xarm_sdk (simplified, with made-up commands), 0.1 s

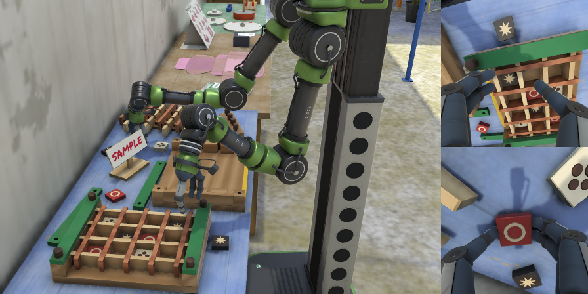R 655 -246 19, 0 0 -100, -50 87 0, 44, tips 0 -30 145, 12 31 146, -12 31 146. L 438 391 155, 0 0 -100, 43 90 0, 59, tips 0 39 145, 12 -38 146, -12 -38 146. Base. Camera 410 1507 914, -5 -88 -47, -100 5 1
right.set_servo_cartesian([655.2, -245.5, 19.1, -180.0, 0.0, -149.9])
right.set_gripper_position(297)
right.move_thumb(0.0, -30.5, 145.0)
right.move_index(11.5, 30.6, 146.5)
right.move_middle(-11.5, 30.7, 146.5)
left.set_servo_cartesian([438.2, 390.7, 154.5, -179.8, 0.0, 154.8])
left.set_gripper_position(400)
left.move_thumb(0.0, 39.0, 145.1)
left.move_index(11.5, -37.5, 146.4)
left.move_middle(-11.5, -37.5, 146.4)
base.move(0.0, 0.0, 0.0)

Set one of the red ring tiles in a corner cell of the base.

right.set_servo_cartesian([649.0, -240.8, 41.8, -180.2, 0.0, -148.4])
right.set_gripper_position(189)
right.move_thumb(0.0, 2.5, 130.9)
right.move_index(11.5, 3.6, 138.0)
right.move_middle(-11.5, 3.7, 138.0)
left.set_servo_cartesian([438.2, 390.7, 154.4, -179.7, 0.0, 154.8])
left.move_thumb(0.0, 39.2, 145.2)
left.move_index(11.5, -37.6, 146.5)
left.move_middle(-11.5, -37.6, 146.5)
base.move(-0.1, -0.1, 0.0)
